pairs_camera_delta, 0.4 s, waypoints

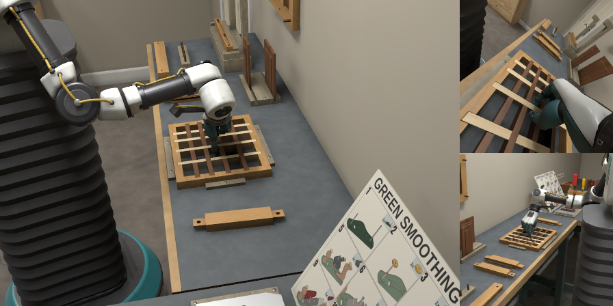R -43 -19 1439, 7 83 55, -13 -54 83, 3, tips 15 34 124, 16 58 125, 7 45 63, -10 43 56, -22 40 53. Base. Camera 797, -5 -83 -55

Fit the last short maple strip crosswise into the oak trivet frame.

position x=+0 y=-3 z=-2 grip=+36 thumb thumb_x=+0 thumb_y=-25 thumb_z=+0 index index_x=-1 index_y=+28 index_z=+0 middle middle_x=+0 middle_y=+0 middle_z=+5 ring ring_x=+0 ring_y=-1 ring_z=+3 little little_x=+1 little_y=+0 little_z=+4 | base forward=+0 left=+0 turn_left=+0.0
